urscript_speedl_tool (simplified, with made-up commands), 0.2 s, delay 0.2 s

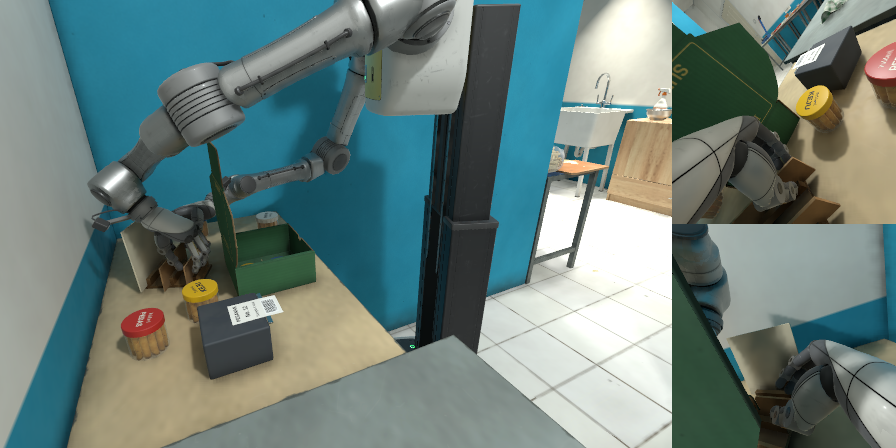R -422 396 849, 0 57 -82, -99 -11 -7, 25, tips 15 30 134, 25 71 136, 6 71 135, -11 72 131. L -361 406 742, 3 99 17, -100 2 6, 25, tips 15 -30 134, 25 -71 136, 6 -72 135, -11 -72 131. Base. Camera 467, -1 38 92, 100 2 0

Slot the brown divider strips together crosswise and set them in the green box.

right: speedl(in_tool([-0.002, -0.001, 0.003, 0.00, 0.00, 0.00]), a=5)
right: rq_move(191)
right: set_thumb([0.000, 0.000, 0.000])
right: set_index([0.000, 0.000, 0.000])
right: set_middle([0.000, 0.000, 0.000])
right: set_ring([0.000, 0.000, 0.000])
left: speedl(in_tool([-0.003, -0.002, 0.001, 0.00, 0.00, 0.00]), a=5)
left: rq_move(192)
left: set_thumb([0.000, 0.000, 0.000])
left: set_index([0.000, 0.000, 0.000])
left: set_middle([0.000, 0.000, 0.000])
left: set_ring([0.000, 0.000, 0.000])
set_base([0.000, 0.000, 0.00])
